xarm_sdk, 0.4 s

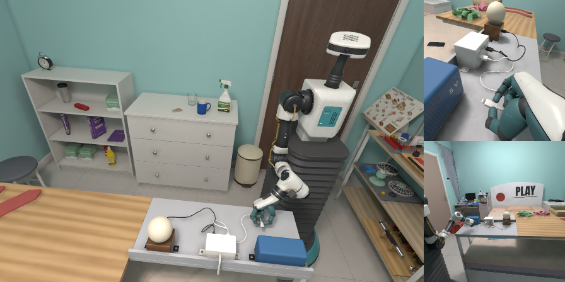R 445 -344 40, 48 -4 -88, -9 -100 0, 3, tips 18 33 107, 18 57 109, 7 45 63, -10 43 56, -22 41 52. Base. Camera 1053 -602 842, -84 4 -54, 1 100 6
arm.set_servo_cartesian([445.0, -343.8, 39.9, 179.8, -28.7, -4.9])
arm.set_gripper_position(24)
arm.move_thumb(18.1, 33.0, 106.7)
arm.move_index(18.4, 56.7, 108.5)
arm.move_middle(6.6, 44.8, 63.4)
arm.move_ring(-10.3, 42.8, 56.3)
arm.move_little(-22.0, 41.5, 51.6)
base.move(0.0, 0.0, 0.0)

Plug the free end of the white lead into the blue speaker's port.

arm.set_servo_cartesian([448.8, -345.4, 38.9, 179.7, -27.3, -4.6])
arm.set_gripper_position(0)
arm.move_thumb(17.0, 35.1, 105.7)
arm.move_index(19.4, 50.7, 105.3)
arm.move_middle(6.6, 44.8, 63.5)
arm.move_ring(-10.4, 42.9, 56.1)
arm.move_little(-21.0, 41.5, 50.9)
